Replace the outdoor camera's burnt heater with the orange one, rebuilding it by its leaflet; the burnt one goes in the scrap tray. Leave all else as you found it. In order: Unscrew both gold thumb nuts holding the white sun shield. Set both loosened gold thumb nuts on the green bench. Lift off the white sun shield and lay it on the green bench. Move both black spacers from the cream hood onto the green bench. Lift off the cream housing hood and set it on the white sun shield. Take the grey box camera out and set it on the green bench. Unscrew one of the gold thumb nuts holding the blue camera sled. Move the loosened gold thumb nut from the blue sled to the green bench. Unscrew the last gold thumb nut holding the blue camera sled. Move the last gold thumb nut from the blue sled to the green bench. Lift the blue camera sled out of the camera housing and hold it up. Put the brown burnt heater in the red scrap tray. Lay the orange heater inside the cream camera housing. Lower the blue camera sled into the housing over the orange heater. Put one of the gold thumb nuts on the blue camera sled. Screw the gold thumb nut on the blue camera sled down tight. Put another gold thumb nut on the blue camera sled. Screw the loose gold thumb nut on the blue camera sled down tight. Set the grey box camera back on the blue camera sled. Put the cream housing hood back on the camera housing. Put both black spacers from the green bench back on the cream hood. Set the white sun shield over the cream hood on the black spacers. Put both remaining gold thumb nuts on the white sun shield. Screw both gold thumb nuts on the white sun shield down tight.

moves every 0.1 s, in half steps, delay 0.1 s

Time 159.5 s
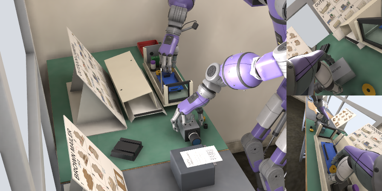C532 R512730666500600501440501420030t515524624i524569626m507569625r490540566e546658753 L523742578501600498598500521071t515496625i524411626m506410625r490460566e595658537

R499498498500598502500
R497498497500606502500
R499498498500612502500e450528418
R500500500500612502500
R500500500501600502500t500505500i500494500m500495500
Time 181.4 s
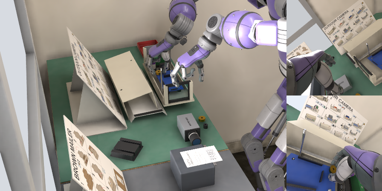C532 R499731662500600499402500519029t515525624i524569625m506569625r490540566e535674731 L524704593500600499597500523075t515498625i524408626m506408625r490460566e595640540

R500502500502520500500t500505500i500496500m500495500
R500500502502506500500t500504500i500496500m500495500
R500500500502506500500t500499500i500496500m500495500
R500500500i500496500m500500499
R500500500500482498500t500505499i500499500m500498499
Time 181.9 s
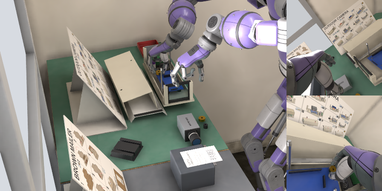C532 R499731662499600500407499537021t515527625i524562625m506563626r490540566e534674728 L524704593500600500597500523075t515498625i524408626m506408625r490460566e595640540

R502500500500438498500t500512497i500498499m500496498r500500499
R502500500500402500500t501515496i499495498m500493497r500500497e532472582
R500500502500384500500t500512497i499495498m500493498
R500500502498386500500t499512497i499494498m500493497r500500497
R500500502498394500500t499513496m500492497r500500497e527464552
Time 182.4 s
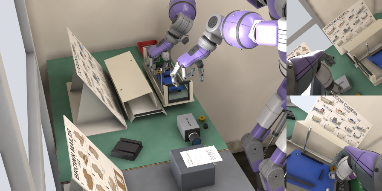C532 R499731662500600501408501460018t517530624i524562625m506562625r490540563e541669744 L525704593500600500597500523075t515498625i524408626m506408625r490460566e595640540

R501500502498402500500t499514496i499494498
R500500502500414500500r500500497e504464511
R500500502500422500500r500501497
R498500501498426500500
R498500501498424500500
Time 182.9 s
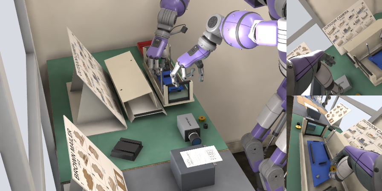C532 R499731662500600501462501408017t516530624i524562625m506563625r490541558e542662747 L525704593500600500597500523075t515498625i524408626m506408625r490460566e595640540

R498500500500424500500r500501498e489538477
R498500500500418500500
R498500500500406498500
R498500500500392498500
R498500500500384498500t498514496r500501500
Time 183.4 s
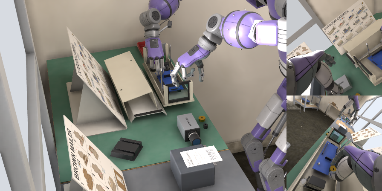C532 R499731663499600501529501404017t517530624i524562625m507563625r490542556e536670735 L525704593500600499597500523075t515498625i524408626m506408625r490460566e595640540

R498498500499386498500t498512497i499495499
R499498498499422498500t499505499i500498500m500497499e474496420
R500498498500468500500t500499500i500501500m500501500r500499500
R500498500502496500500t500499500
R500500500502506500500t499499500i500502500m500502500
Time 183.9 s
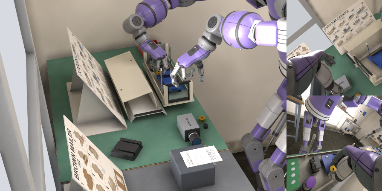C532 R499731663500600500581500441020t517528625i524563625m507564626r490542556e531670721 L524704593500600499597500523075t515498625i524408626m506408625r490460566e595640540

R500500498500540500500t499498500i500502500m500502500
R500502500500580500500t500496500i500504500m500504500
R500500502500608500500e540494602
R500498502500612502500t500498500m500503500r500499502
R500498500498604501500t499500500i500501500r500499505
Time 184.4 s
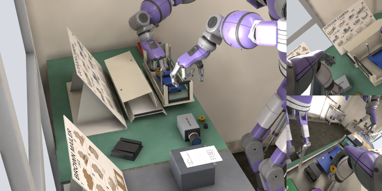C532 R499731663500600501536501407028t517524625i524567625m507568626r490542556e537669738 L524703593500600500597500523075t515498625i524408626m506408625r490460566e595640540

R502500500498594500500i500501500r500499505e531476559
R500500500498586500500t499500500r500499506
R500500498498582501500r500500505
R502500499498576500500t499500500r500500504
R502498499498578500500
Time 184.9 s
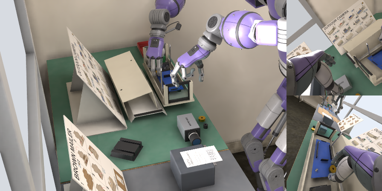C532 R499731663500600501452501412029t516524625i524568625m507569626r490540565e543664748 L525704593500600500597500523075t515498625i524408626m506408625r490460566e595640540

R500500500500582500500
R498500500500588502500
R496500499500596502500
R498498500500608502500
R498500500500612500500
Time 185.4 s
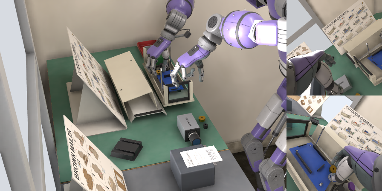C532 R499731663500600500407500464030t515524625i524568625m507569626r490540566e540671742 L525704593500600499597500523075t515498625i524408626m506408625r490460566e595639540

R498500500500614500500t500502500m500499500e462532411
R500500500502588500500t500506500i500495500m500494500
R500500500502548500500t500506500
R500500500502516500500t500506500i500495500m500494500
R500502502502506500500t500500499i500495500m500499499
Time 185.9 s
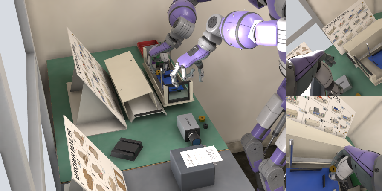C532 R499731662500600500406500535021t515528625i524564625m507564626r490540566e535676729 L525704593500600499597500523075t515498625i524408626m506408625r490460566e595640540

R500502500502504500500i500495500
R500502500500504498500t500507498i499498499m500497498
R500500500500474498500t501513497i499497498m499494498r500500498
R500500500500428500500t501514497r500500497e519476560
R500500500500394500500i499496499
